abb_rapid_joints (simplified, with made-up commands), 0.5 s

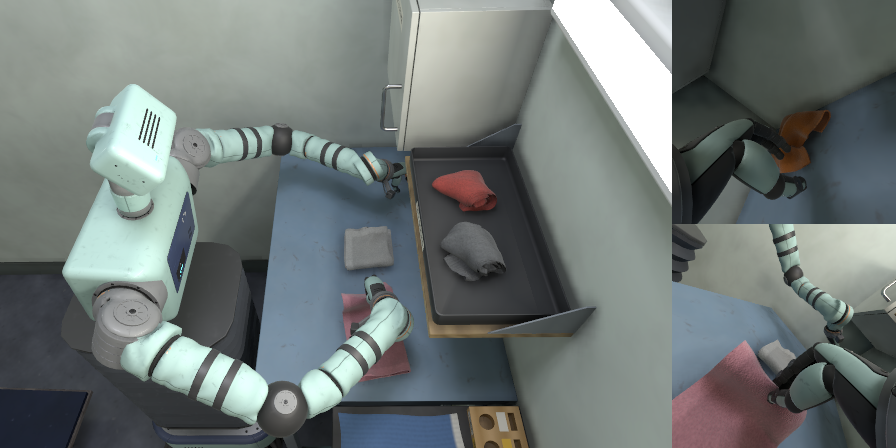R joints 74 39 -68 74 144 -63 -55, 525 -10 81, -4 29 -96, -15 94 30, 3, tips 12 28 105, 17 43 105, 4 45 106. L joints 52 51 -38 86 45 -98 106, 642 364 93, 20 17 -97, -74 -62 -26, 36, tips 13 -15 104, 18 -63 105, 3 -63 105. Torso joints 226. Base. Camera 464 -589 1072, -2 63 -77, 100 0 -2
T_ROB_R: MoveAbsJ [73.6,39.4,-67.7,73.7,144.0,-62.9,-54.8], v10, fine, tool0;
T_ROB_R: g_MoveTo 3.1;
T_ROB_R: Set_thumb [12.3,28.3,104.9];
T_ROB_R: Set_index [17.3,43.5,105.4];
T_ROB_R: Set_middle [4.2,44.6,105.9];
T_ROB_L: MoveAbsJ [52.3,51.1,-38.4,86.4,44.5,-97.8,105.6], v10, fine, tool0;
T_ROB_L: g_MoveTo 35.6;
T_ROB_L: Set_thumb [12.7,-15.1,104.5];
T_ROB_L: Set_index [17.9,-63.4,105.1];
T_ROB_L: Set_middle [3.1,-63.4,104.9];
Set_torso [226.4];
Set_base [0.0,0.0,0.0];

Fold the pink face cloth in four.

T_ROB_R: MoveAbsJ [64.7,40.4,-54.1,71.9,146.7,-72.5,-56.9], v150, fine, tool0;
T_ROB_R: g_MoveTo 0.0;
T_ROB_R: Set_thumb [16.3,57.8,91.3];
T_ROB_R: Set_index [15.5,25.7,95.6];
T_ROB_R: Set_middle [4.2,34.1,100.2];
T_ROB_L: MoveAbsJ [52.3,51.1,-38.4,86.4,44.5,-97.9,105.6], v10, fine, tool0;
T_ROB_L: g_MoveTo 35.4;
T_ROB_L: Set_thumb [12.9,-15.0,104.5];
T_ROB_L: Set_middle [3.2,-63.4,104.9];
Set_base [-0.1,0.0,0.0];
